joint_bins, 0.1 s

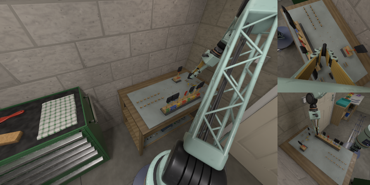R joints 62 50 80 25 62 -131, 551 -698 263, 25 32 -91, 82 -57 3, 16. Torso joints 187. Base. Camera 52 171 860, 63 -34 -70, -48 -88 0

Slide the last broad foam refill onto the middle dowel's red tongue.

127 124 138 125 127 115 0 128 128 128 128
